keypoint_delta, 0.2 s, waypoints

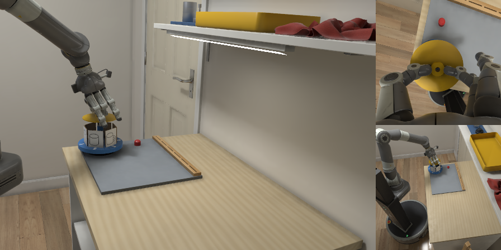R -325 377 1311, 28 95 15, 61 -5 -79, 25, tips 0 -27 157, 30 95 177, 0 22 159, -30 94 176. Base. Camera 541, 2 29 96, 100 -5 0

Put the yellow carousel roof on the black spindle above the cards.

R499510500510500489494500511t500507497i500500500m500489495r500500500 B500500500
